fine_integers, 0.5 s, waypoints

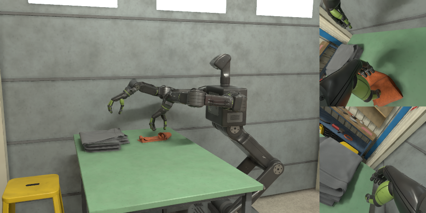R 727 -188 979, 17 2 -98, 98 3 18, 40, tips 15 19 125, 21 74 126, 4 74 125, -13 75 122, -28 76 109. L 460 -25 887, -10 6 -99, -86 50 12, 51, tips 15 -14 124, 21 -80 125, 4 -80 125, -12 -80 122, -28 -82 109. Base. Camera 903 1822 1329, -23 -96 -16, -97 23 0
72695,-18770,97862,20976,21735,2036,3978,1452,1921,12481,2132,7391,12550,421,7409,12536,-1260,7470,12156,-2799,7627,10944,46049,-2540,88718,15314,-26722,-1600,5058,1500,-1417,12425,2088,-7985,12529,368,-7966,12522,-1246,-8040,12179,-2802,-8221,10949,0,0,0

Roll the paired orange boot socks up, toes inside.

72713,-18790,97850,20971,21732,2022,3961,1464,1896,12482,2129,7397,12548,423,7416,12532,-1257,7481,12155,-2793,7646,10943,44527,-1868,88762,15569,-27265,-84,6486,1492,-613,12427,2090,-8623,12528,365,-8727,12521,-1248,-8693,12178,-2753,-8934,10898,4,3,0
